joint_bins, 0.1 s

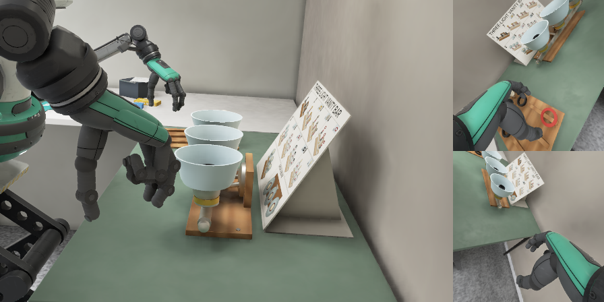R joints 111 100 -73 104 116 -83 -35, 424 -441 233, 1 -1 -100, 74 67 0, 62, tips 14 8 124, 23 85 125, 6 85 126, -10 40 66, -22 39 60. L joints 149 127 -106 112 96 -89 -36, 337 520 130, 0 0 -100, -90 44 0, 76, tips 15 -2 124, 24 -92 125, 6 -93 125, -10 -40 66, -22 -39 60. Torso joints 157. Base. Camera 534 -945 457, 0 95 -30, 100 2 6

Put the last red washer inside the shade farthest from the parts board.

129 128 129 128 128 127 128 164 128 128 128 128 128 128 128 128 128 128 128 128 128 128 128 127 129 120 123 130 131 113 201 128 128 128 128 128 128 128 128 128 128 128 128 128 128 128 127 128 128 128
